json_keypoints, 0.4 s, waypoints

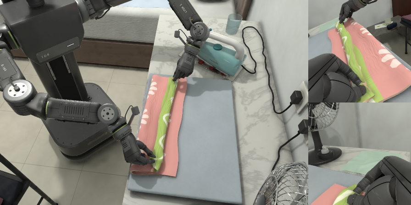R 771 20 817, 54 52 -66, 77 -62 13, 0, tips 16 32 104, 14 45 104, 5 38 53, -9 36 47, -18 35 42. L 533 321 818, -27 -26 -93, -68 73 0, 0, tips 14 -45 101, 12 -57 105, 5 -38 53, -8 -36 47, -18 -35 43. Camera 1042 -182 1555, -48 37 -79, 61 79 0
{"right": {"points": [706.3, -43.1, 896.8, 762.9, 25.8, 815.8, 778.3, 13.4, 818.5], "thumb": [15.7, 31.7, 104.1], "index": [13.9, 45.3, 104.2], "middle": [5.3, 37.7, 52.8], "ring": [-8.6, 36.3, 47.0], "little": [-18.4, 35.4, 42.4]}, "left": {"points": [565.7, 352.1, 929.1, 526.2, 328.6, 817.8, 539.9, 314.0, 817.8], "thumb": [13.7, -44.8, 100.9], "index": [12.4, -56.9, 104.6], "middle": [5.1, -38.0, 52.6], "ring": [-8.5, -36.3, 47.1], "little": [-18.1, -34.6, 43.0]}}

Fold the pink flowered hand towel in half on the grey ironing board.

{"right": {"points": [709.4, -42.9, 896.0, 765.2, 26.1, 814.5, 780.9, 13.5, 817.2], "thumb": [18.4, 67.8, 82.0], "index": [21.1, 16.1, 83.8], "middle": [5.3, 37.7, 52.6], "ring": [-9.1, 35.7, 46.7], "little": [-18.1, 35.4, 42.3]}, "left": {"points": [565.4, 352.5, 928.3, 526.5, 330.3, 816.6, 540.2, 315.7, 816.5], "thumb": [17.8, -70.2, 82.5], "index": [19.3, -22.5, 87.1], "middle": [5.1, -37.2, 53.2], "ring": [-9.0, -35.9, 46.5], "little": [-17.5, -33.8, 43.7]}}
